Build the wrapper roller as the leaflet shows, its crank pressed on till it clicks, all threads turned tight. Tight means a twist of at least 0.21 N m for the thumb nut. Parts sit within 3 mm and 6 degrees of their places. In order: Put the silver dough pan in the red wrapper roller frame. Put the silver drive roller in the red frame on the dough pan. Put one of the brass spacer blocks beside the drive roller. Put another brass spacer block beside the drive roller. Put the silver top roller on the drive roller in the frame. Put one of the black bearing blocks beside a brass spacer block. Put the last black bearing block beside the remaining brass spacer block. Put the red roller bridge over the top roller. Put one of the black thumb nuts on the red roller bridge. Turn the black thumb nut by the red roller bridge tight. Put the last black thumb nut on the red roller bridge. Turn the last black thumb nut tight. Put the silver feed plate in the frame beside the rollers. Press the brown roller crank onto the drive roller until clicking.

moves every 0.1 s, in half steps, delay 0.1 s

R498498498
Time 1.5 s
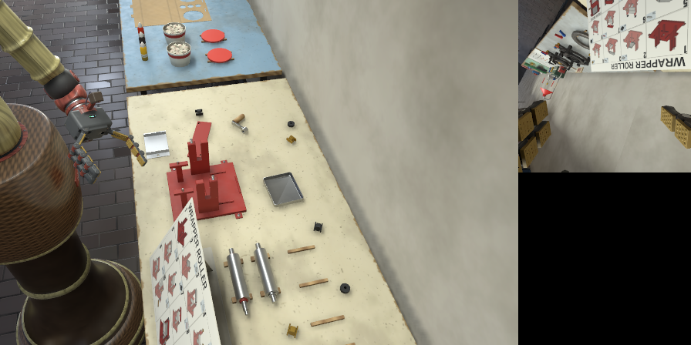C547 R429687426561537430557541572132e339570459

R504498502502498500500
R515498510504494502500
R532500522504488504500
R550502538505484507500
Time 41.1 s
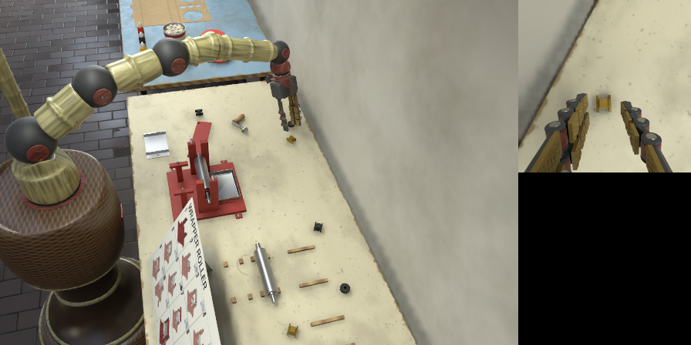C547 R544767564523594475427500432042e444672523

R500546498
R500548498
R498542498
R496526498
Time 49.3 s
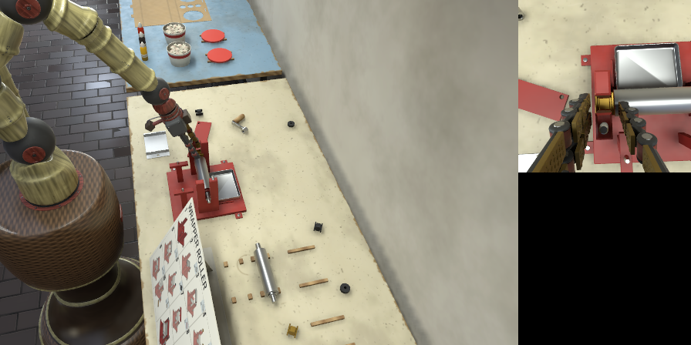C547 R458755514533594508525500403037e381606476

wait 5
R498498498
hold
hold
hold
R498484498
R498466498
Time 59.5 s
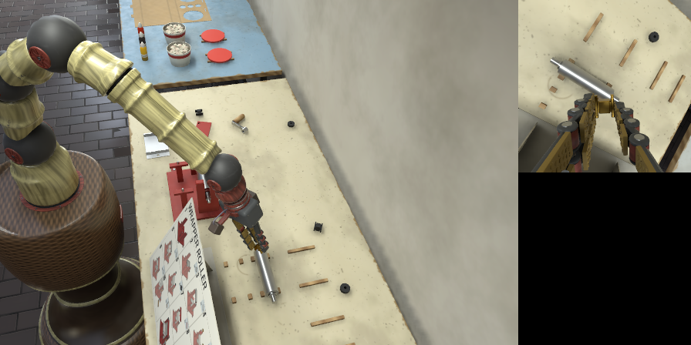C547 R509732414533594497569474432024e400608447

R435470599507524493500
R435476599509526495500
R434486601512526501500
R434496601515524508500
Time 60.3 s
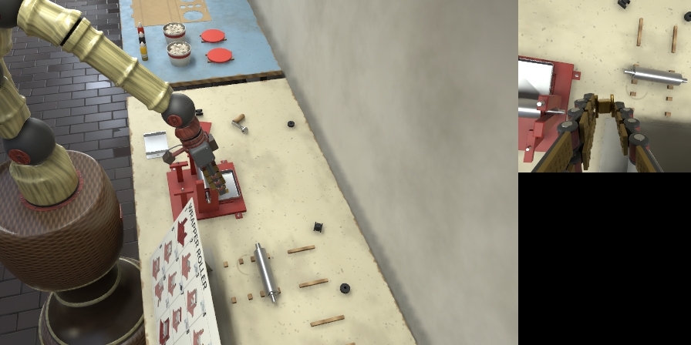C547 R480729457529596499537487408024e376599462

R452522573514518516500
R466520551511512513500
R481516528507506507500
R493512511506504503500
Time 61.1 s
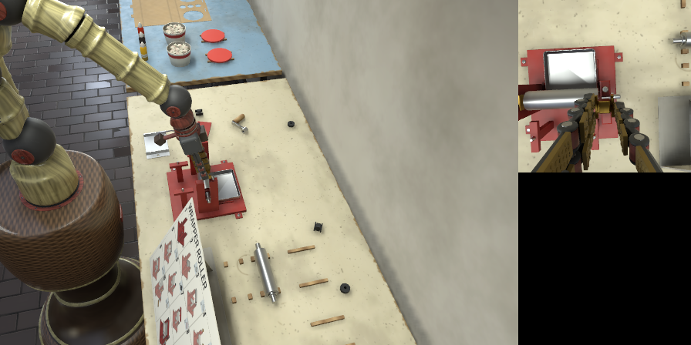C547 R470735473519598505525500403024e377600463

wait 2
R500498496
Re534478504
R500498496
hold
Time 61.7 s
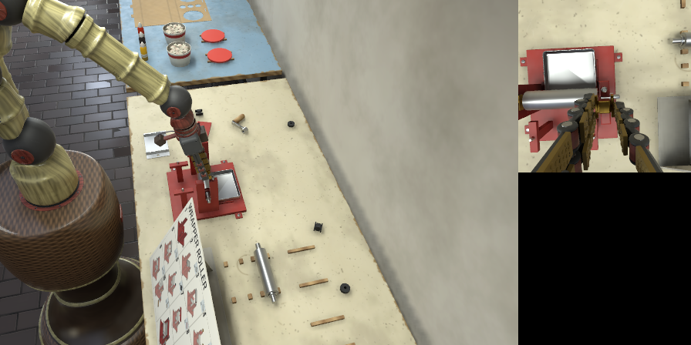C547 R471735472519598505525500403024e378600463

hold
hold
R498498500
R496502500498500500500
R496504500
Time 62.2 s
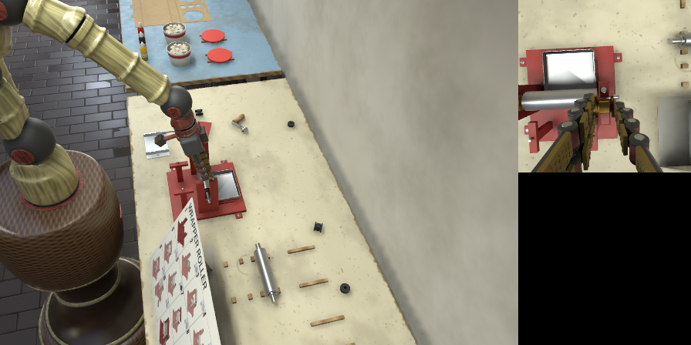C547 R471736472519598505525500403024e378600464

R496506500
R498506500
R498508498
R498508498
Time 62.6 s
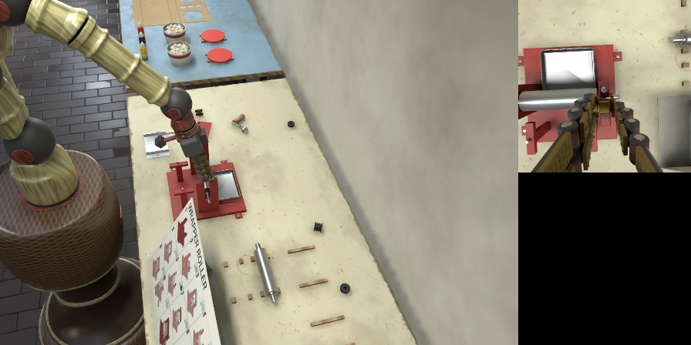C547 R471738472519598504525499403024e379601464

R498508498
R498508500
R498508500
R498504498
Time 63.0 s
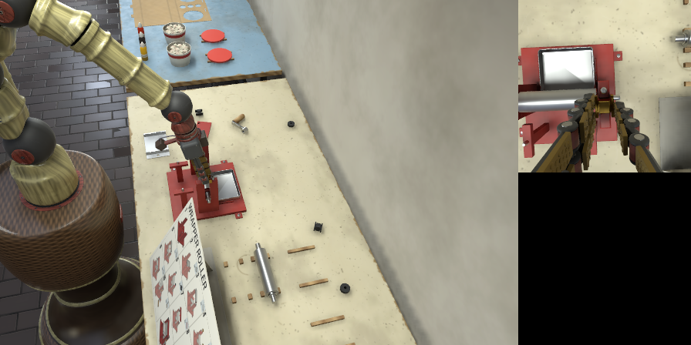C547 R471741472519598504525499403024e381601464

R498500498
hold
hold
R498504500
R498512500
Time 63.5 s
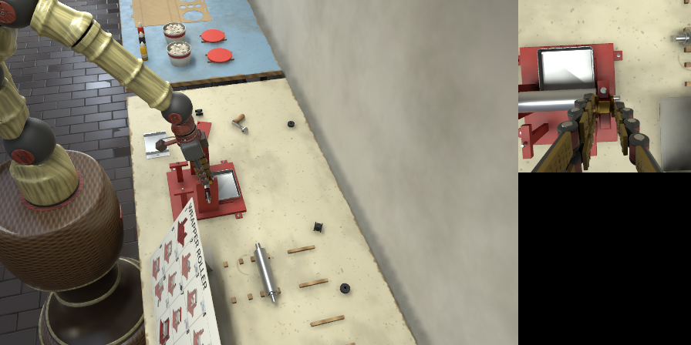C547 R471742472519598504525500403024e382602464

R498524498
R498534498
R496538498
R496538498
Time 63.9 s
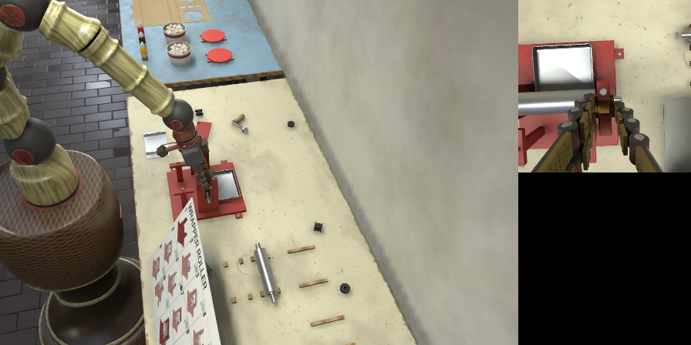C547 R471749472519598504525500403024e387604464

R496528498
R498520498
R498510500
R498504500
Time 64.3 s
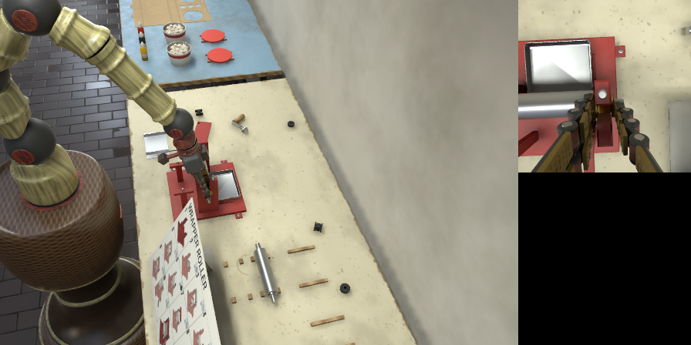C547 R471755472519598504525500403024e390606464

hold
R498498498
hold
hold
R498498498500500500512
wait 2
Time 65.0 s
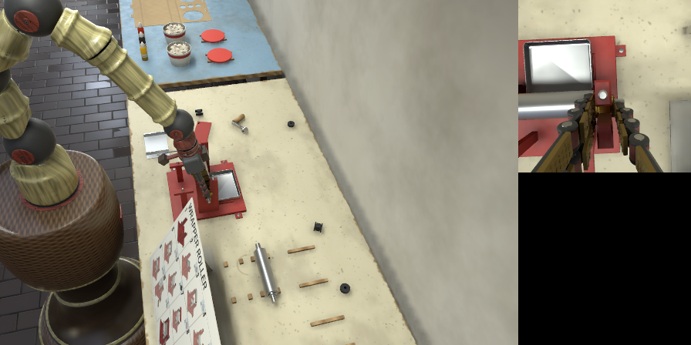C547 R471755472519598504525500403024e391606464

hold
hold
R498496500
hold
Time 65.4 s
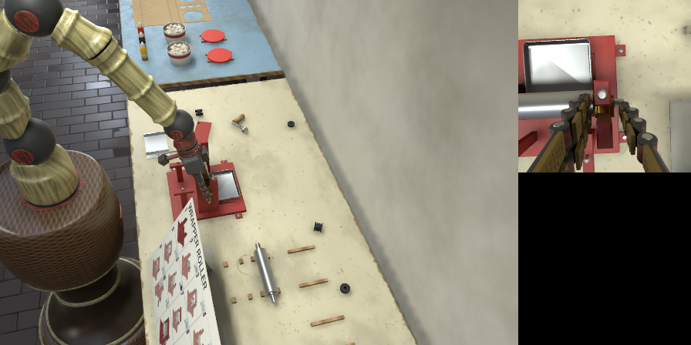C547 R470755472519598504525500403037e391606464

hold
hold
R498484498
R498468498
R498442498
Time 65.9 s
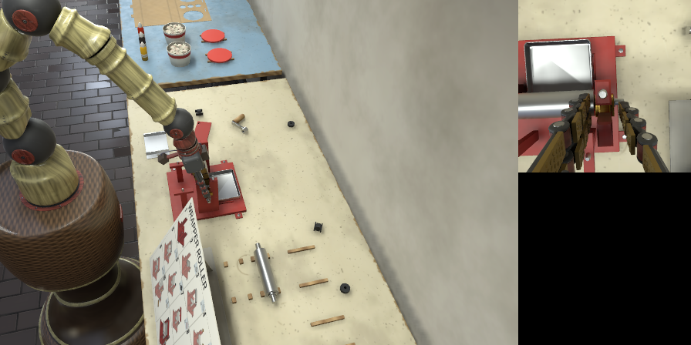C547 R470752472519598504525500403036e388605464

R498422498
R503408494500496500500
R509406487496490498520
R523422470493478493500
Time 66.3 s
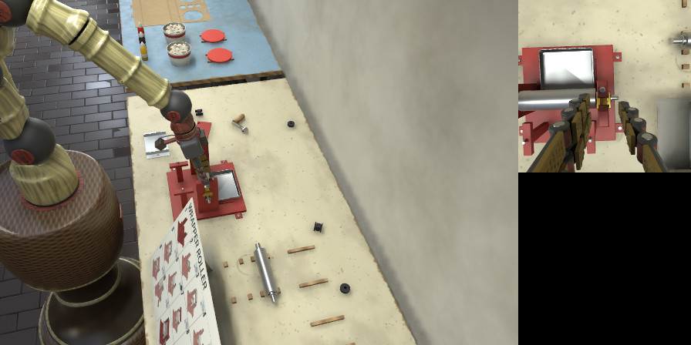C547 R471734471520598504528498404036e377599463

R537444454487468489500
R551468437482456484500
R560486426478448481500
R563506420474444483500
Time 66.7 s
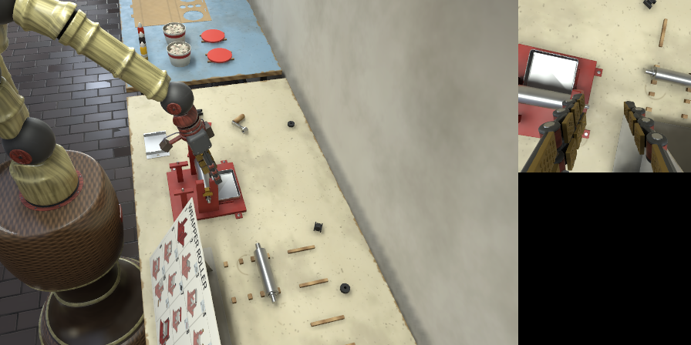C547 R482726459530595500556483419057e376599461

R565516419471442487500
R568528417469442493500
R566540417470442497500
R563554420472444501500
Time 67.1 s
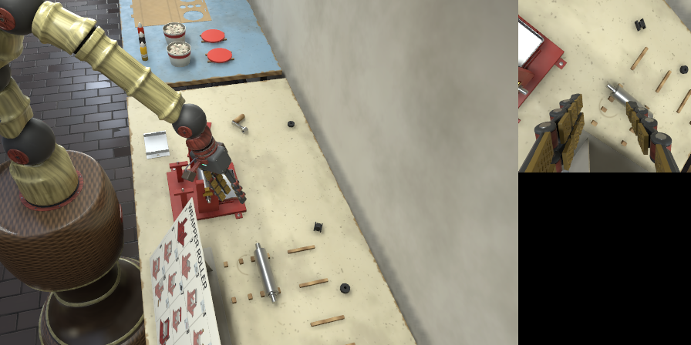C547 R497732441536593496583466456056e390604457

R561562422473446505500
R556568426477446508500
R554574431481450510500
R547576437483454510500
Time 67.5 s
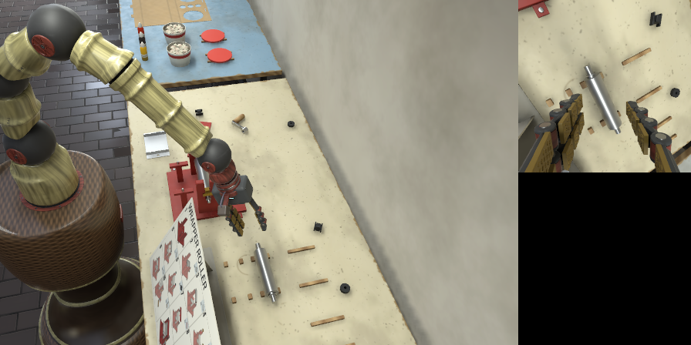C547 R511747425532595495595468498056e410614448

R542574446487458509500
R531564459489468507500
R519552472492478503500
R509532487496490502500
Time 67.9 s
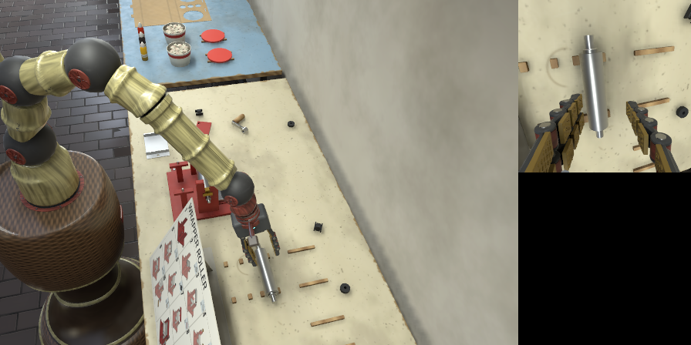C547 R519762415527596495594475524056e423625441

R500518498498496500500
R498506502
hold
hold
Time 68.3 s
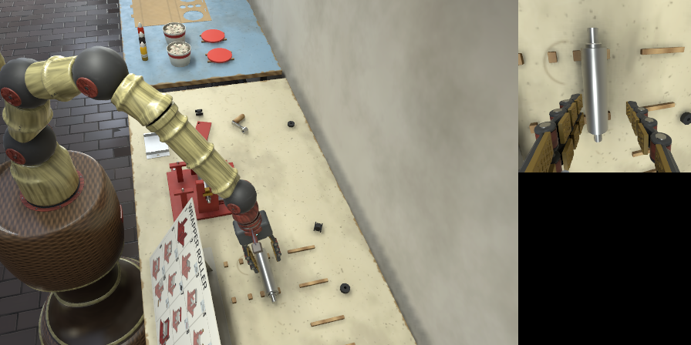C547 R519764415527596495593475526056e425627441

R498498502
hold
R498498504
R498496504
hold
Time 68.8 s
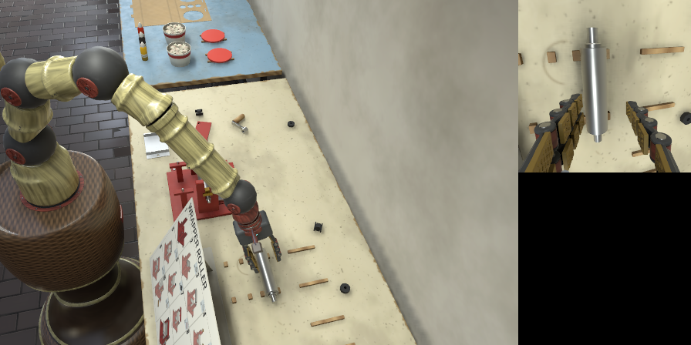C547 R519765415527596495593475526056e425627441

hold
hold
R496506502
R496518502
R498534502
